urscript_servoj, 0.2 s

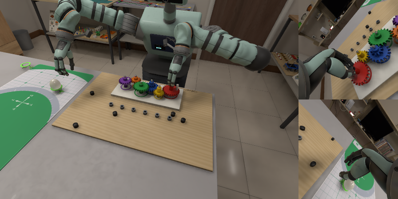R joints 143 94 -105 107 -114 73 -155, 634 -315 125, 0 0 -100, 100 -1 0, 28, tips 13 19 105, 20 60 105, 5 60 105. L joints 109 62 -54 132 113 -128 134, 523 99 88, 0 0 -100, -100 0 0, 11, tips 13 -26 105, 20 -49 106, 6 -51 106. Torso joints 38. Base. Camera 1075 151 482, -71 -19 -67, -29 96 3
servoj([2.4972, 1.6478, -1.8262, 1.8667, -1.9923, 1.2772, -2.7088]) # right
rq_move(165) # right
set_thumb([0.013, 0.019, 0.105]) # right
set_index([0.020, 0.060, 0.105]) # right
set_middle([0.005, 0.060, 0.105]) # right
servoj([1.8988, 1.0858, -0.9499, 2.2988, 1.9772, -2.2260, 2.3379]) # left
rq_move(219) # left
set_thumb([0.013, -0.026, 0.105]) # left
set_index([0.020, -0.049, 0.106]) # left
set_middle([0.006, -0.051, 0.106]) # left
set_torso([0.038])
set_base([0.000, 0.000, 0.0000])

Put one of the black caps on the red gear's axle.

rq_move(164) # right
rq_move(218) # left
set_thumb([0.013, -0.025, 0.105]) # left
set_index([0.020, -0.050, 0.106]) # left
set_middle([0.006, -0.052, 0.106]) # left
set_base([0.000, 0.000, -0.0001])
